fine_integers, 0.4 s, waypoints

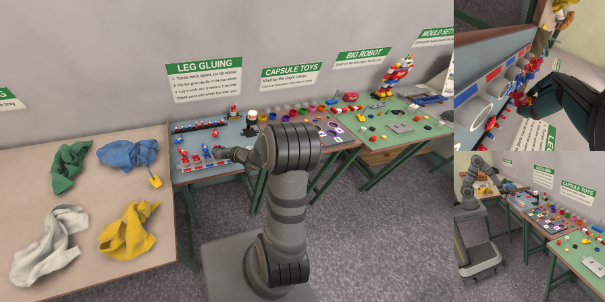R 528 39 878, 91 -3 -42, 4 100 0, 11, tips 13 23 105, 13 56 106, 6 37 57. Base. Head -15 48. Camera 16 138 1442, 65 -17 -74, -26 -97 0
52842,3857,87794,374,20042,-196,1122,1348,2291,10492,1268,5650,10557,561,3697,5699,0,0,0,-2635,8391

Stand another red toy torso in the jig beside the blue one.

52629,3613,86178,622,19970,0,0,1381,2673,10421,1362,5068,10424,558,3698,5712,8,-6,0,-2630,8385
